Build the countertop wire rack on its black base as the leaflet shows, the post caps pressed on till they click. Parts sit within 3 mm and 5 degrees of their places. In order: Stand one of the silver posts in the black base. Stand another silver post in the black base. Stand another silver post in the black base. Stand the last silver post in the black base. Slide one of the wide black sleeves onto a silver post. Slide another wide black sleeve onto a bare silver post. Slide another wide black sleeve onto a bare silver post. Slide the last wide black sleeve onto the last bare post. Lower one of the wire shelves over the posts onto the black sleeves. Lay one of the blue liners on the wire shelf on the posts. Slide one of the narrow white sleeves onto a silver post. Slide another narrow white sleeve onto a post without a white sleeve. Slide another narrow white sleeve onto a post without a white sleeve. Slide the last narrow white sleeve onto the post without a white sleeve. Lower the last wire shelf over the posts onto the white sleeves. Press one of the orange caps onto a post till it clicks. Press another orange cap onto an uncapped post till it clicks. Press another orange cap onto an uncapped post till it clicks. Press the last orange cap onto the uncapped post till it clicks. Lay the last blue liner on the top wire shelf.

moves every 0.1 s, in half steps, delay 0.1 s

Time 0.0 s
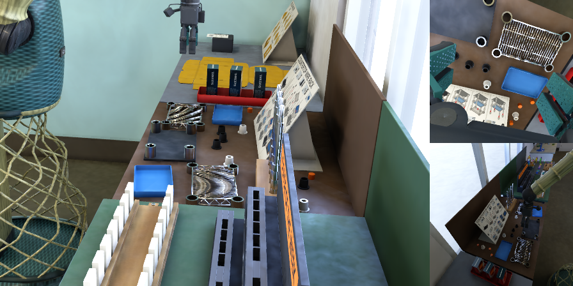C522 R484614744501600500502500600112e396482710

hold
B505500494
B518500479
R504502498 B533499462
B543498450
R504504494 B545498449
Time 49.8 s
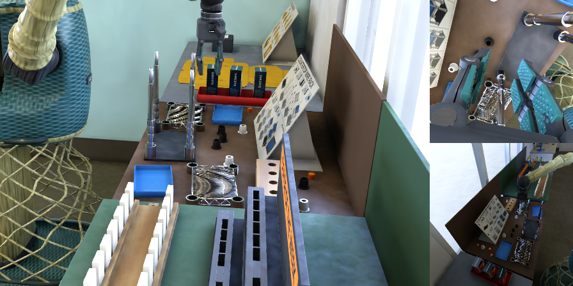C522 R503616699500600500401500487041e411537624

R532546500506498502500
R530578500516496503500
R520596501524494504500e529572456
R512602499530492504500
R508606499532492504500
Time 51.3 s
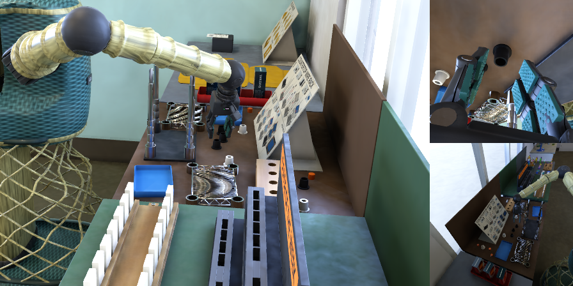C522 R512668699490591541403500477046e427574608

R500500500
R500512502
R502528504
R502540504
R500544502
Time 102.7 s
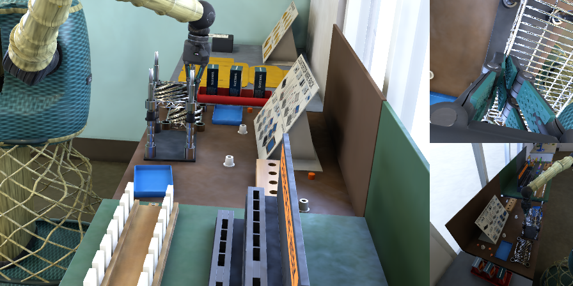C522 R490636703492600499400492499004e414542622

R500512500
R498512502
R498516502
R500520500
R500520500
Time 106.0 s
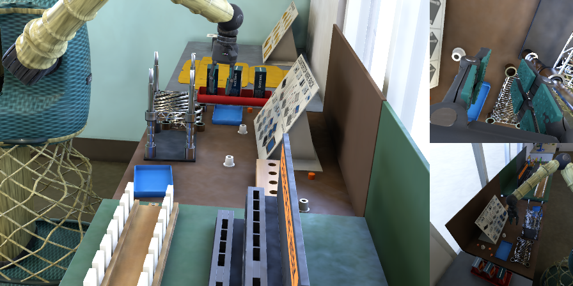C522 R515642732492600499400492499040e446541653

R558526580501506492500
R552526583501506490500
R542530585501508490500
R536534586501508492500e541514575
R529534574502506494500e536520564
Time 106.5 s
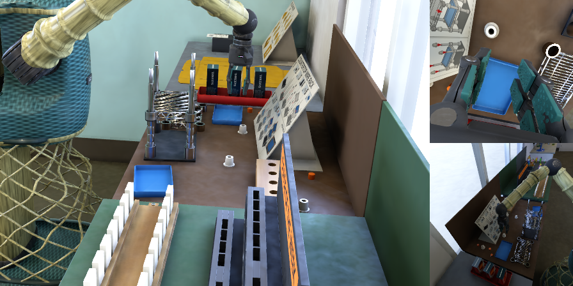C522 R529649755498600500400498505040e459544675

R524532560e530518552
R517524541500502496500e521514537
R508518524e513510521
R501510510e505504508
R500502502
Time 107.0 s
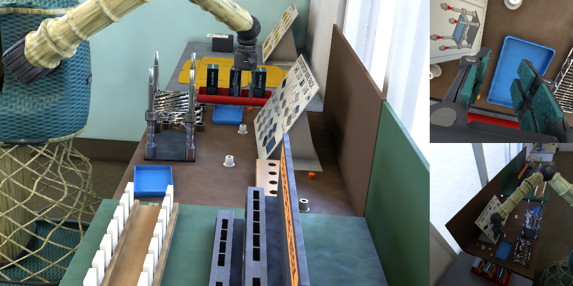C522 R534656768500600499400500507040e465548684

hold
hold
R501512508500500500482
R501526518
R502544530
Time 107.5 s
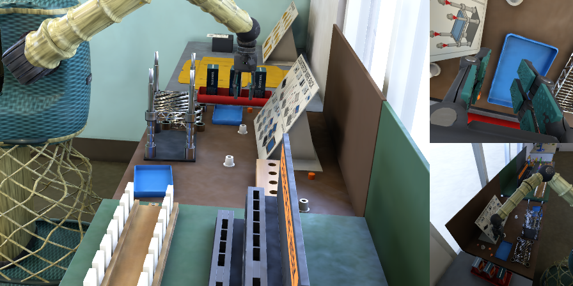C522 R534659769500600500400500507026e466549686

R503554538
R501556538
R500552534
R500548522e519528519
R501542512
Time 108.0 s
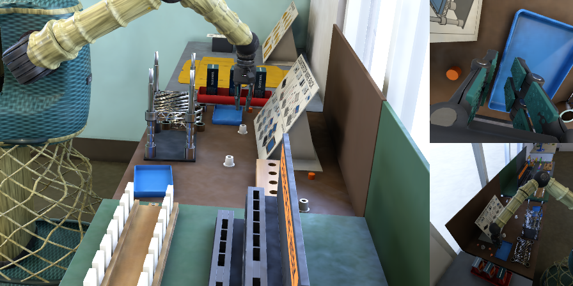C522 R535673778500600499400500507022e471555695

R500532504
R498520502
R500508500
hold
R500500500
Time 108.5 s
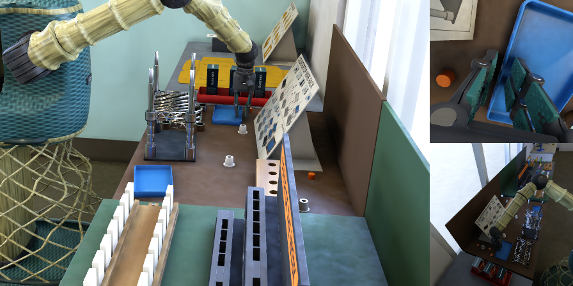C522 R535679779500600499400500507022e474559697

R498500500502500500478
hold
R500500500
hold
hold
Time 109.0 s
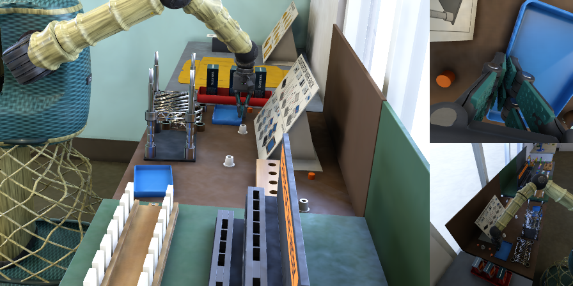C522 R535679779501600500400500507003e474559696

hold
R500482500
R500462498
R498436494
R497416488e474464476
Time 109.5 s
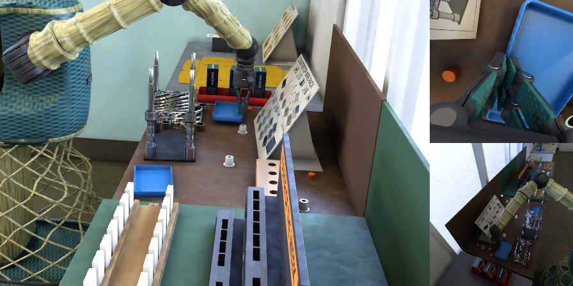C522 R535671778501600500400501507003e471555695

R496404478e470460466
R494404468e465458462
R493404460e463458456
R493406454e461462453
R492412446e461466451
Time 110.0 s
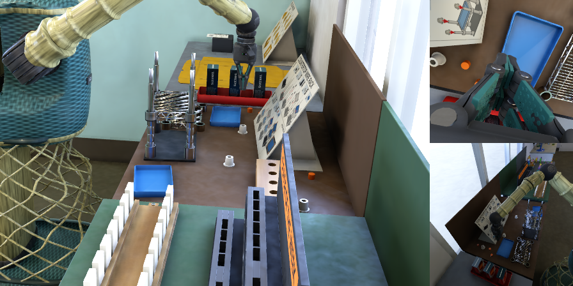C522 R533645769501600501400501507000e461543683

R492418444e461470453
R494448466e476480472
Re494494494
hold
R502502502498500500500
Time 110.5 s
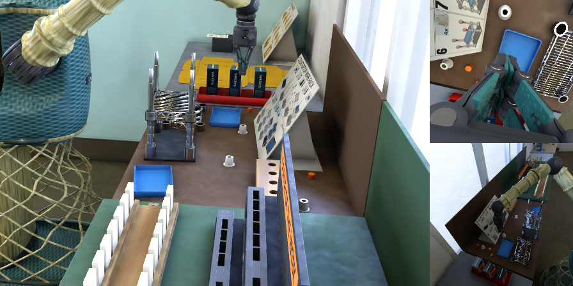C522 R532634762500600500400500507000e455539677

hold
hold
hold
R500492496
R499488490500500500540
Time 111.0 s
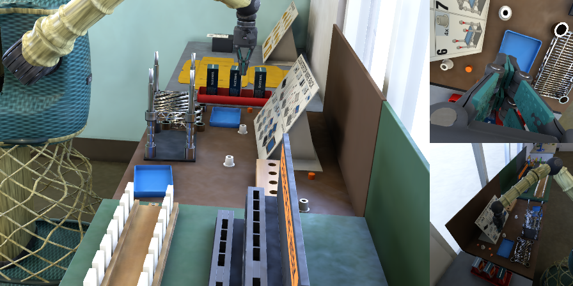C522 R532633761501600500400501507000e455538677

R499506484
R499534484
R502564496
R502580506e529530510
R501578512e529530512
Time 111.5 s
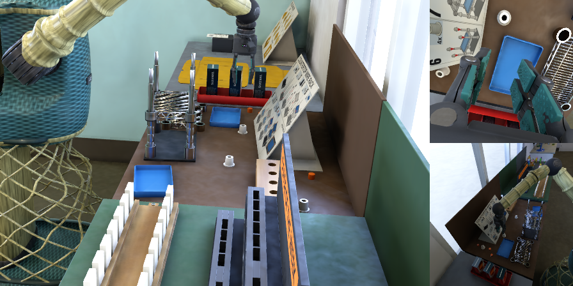C522 R532644759500600500400500507040e458542676

R499568512e525526514
R499548510e519518513
R501532510e513512511
R500514506e504506506
hold
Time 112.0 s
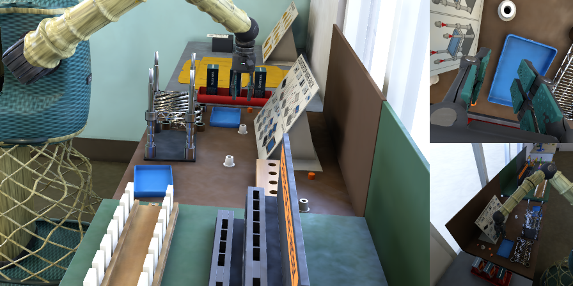C522 R532657762500600500400501507040e463547679

hold
hold
R501512510500502500482
R501526518
R502544528
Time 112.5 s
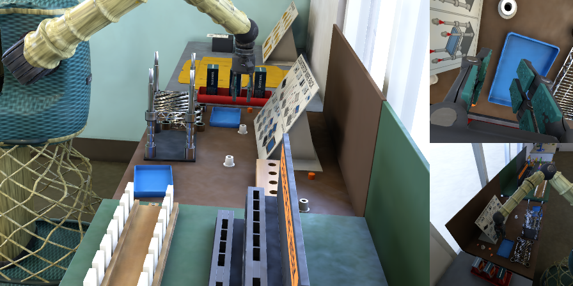C522 R532658763501600500400501508030e463547680

R500556536
R501556538e529528536
R500550532e526528530
R501546520e520524523
R501542510e515522515
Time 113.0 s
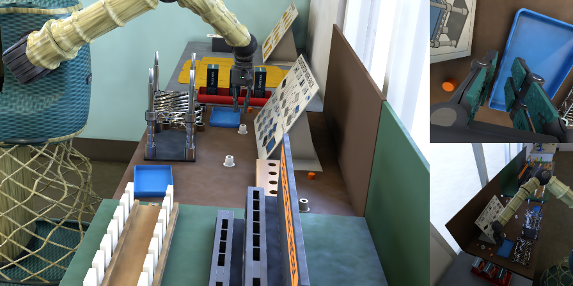C522 R533674772500600500400500508022e471555690

R500532504
R498520500
R498510500
hold
hold
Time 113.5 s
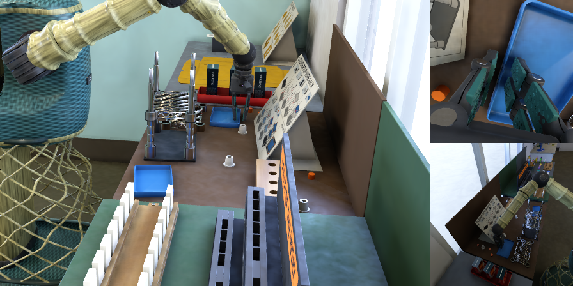C522 R533679772501600500400501508022e472557691

R500498500500500500478
hold
hold
hold
hold
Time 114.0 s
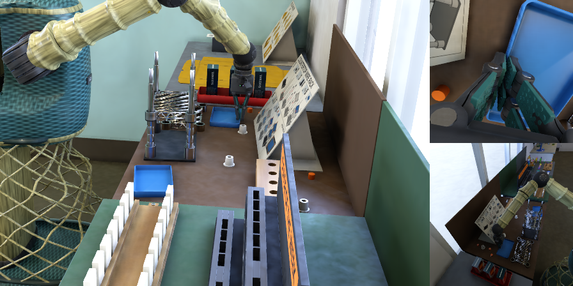C522 R533679772501600500400501508003e472557691

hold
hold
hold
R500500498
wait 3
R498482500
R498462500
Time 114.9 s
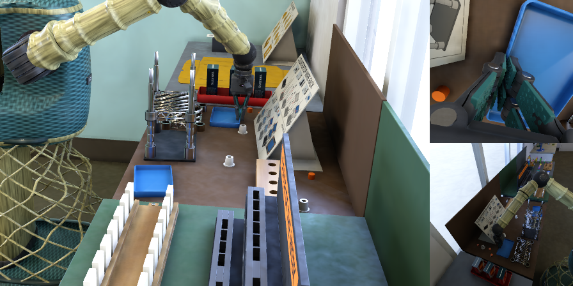C522 R533678772501600500400501508003e472556691

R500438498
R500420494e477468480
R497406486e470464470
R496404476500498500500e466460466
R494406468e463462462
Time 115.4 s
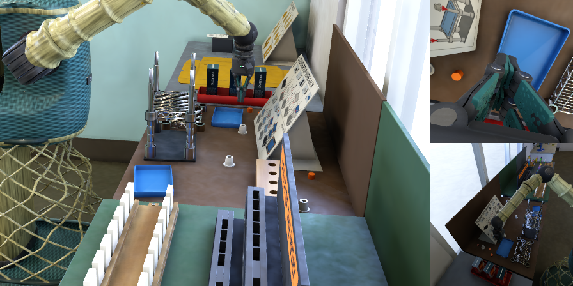C522 R533658770501600500400501508000e466549687

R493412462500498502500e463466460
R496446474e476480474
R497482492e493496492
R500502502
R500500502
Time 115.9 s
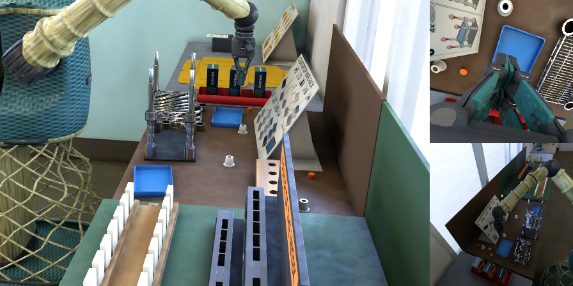C522 R531644763500600500400500506000e459542679

R496494498
R490490497500500500540
R481504493500500500540
R471528490500502500540
R467554488500502500540
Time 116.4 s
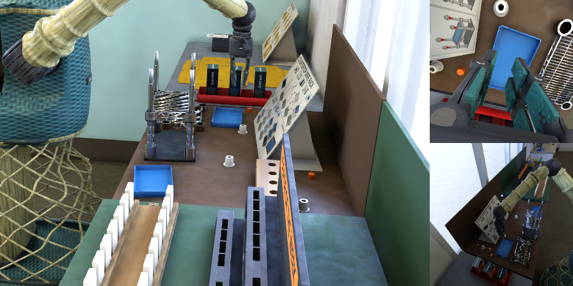C522 R527645762501600500400501507044e457541677

R469574492500502500540e510514495
R474578496500504500540e516518503
R480570499500502500533e519518509
R488548505e515514511
R493532509e513512511
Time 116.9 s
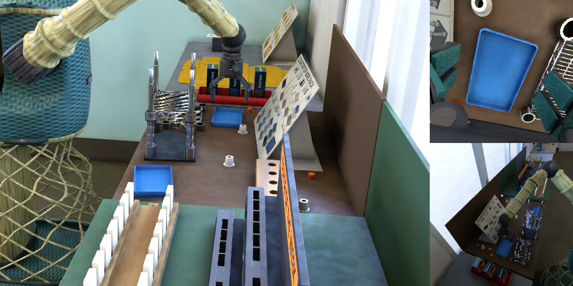C522 R521664761501600500400501509112e461544678

R498518506
R500506502
hold
hold
R501510512
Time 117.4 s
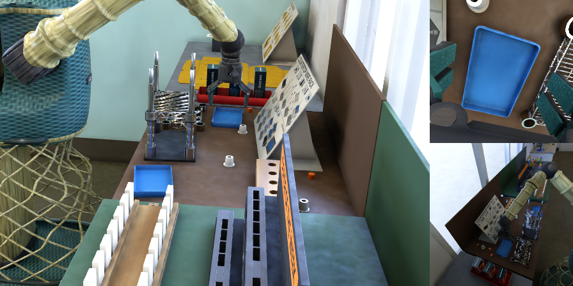C522 R521666762501600500400501509112e462545679

R502524526498502500500
R503536540
R503540546
R500538536
R502532522e517522519
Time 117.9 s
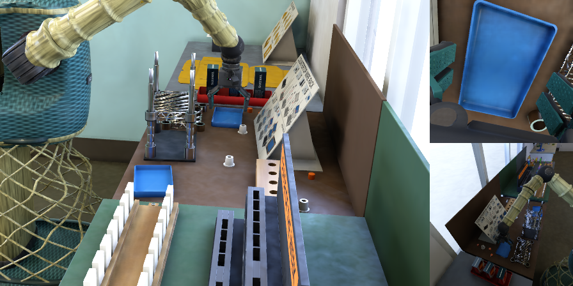C522 R522675771500600499400501510112e467549689

R501526510
R498522502
R498518500
R500516500
R500516500
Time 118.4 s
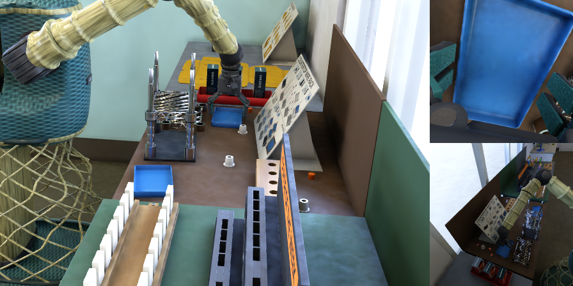C522 R522681773501600499400501510112e469553691

R500514500
R500508500
hold
hold
R498500500500500500493
hold
